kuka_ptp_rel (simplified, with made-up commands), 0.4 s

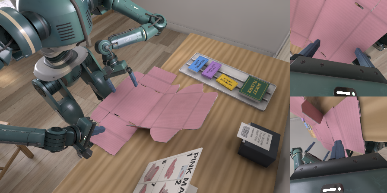R joints 30 76 -58 111 120 -43 15, 375 -219 48, 14 76 -64, -11 -63 -77, 0. L joints 66 19 -100 130 34 -101 42, 320 19 56, 48 -4 -88, -82 -38 -43, 110. Torso joints 387. Base. Camera 753 -505 744, -34 57 -75, 85 52 0

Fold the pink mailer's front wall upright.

L: PTP_REL {A1 2.63, A2 -1.46, A3 -3.69, A4 2.39, A5 3.72, A6 -0.62, A7 -10.26}
